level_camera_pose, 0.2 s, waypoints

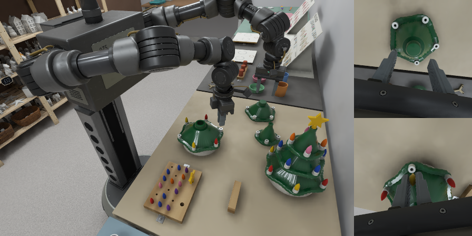R 135 532 615, -1 100 0, 14 0 -99, 11. L 360 512 779, 0 100 0, -87 0 50, 56. Base. Camera 1460, -5 63 77, 100 8 0
R534633404499600500514500401011 L590628445500600500413500550056 B500500500

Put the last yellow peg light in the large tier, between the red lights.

R534634404500600500514500401009
